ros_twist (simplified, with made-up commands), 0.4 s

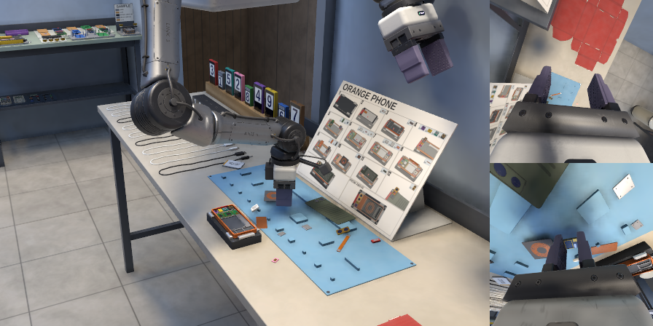R 257 -70 37, 0 0 -100, 70 -72 0, 21. L 624 -116 442, 56 0 -83, -1 -100 -1, 63. Base. Camera 1060 -900 645, -69 60 -41, 66 75 0

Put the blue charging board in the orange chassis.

right_twist: {linear: {x: 0.022, y: -0.087, z: 0.051}, angular: {x: -0.01, y: 0.00, z: 1.24}}
right_gripper: {position: 0.018}
left_twist: {linear: {x: 0.000, y: 0.000, z: 0.000}, angular: {x: 0.00, y: 0.00, z: 0.00}}
left_gripper: {position: 0.063}
cmd_vel: {linear: {x: 0.000, y: 0.000}, angular: {z: 0.000}}
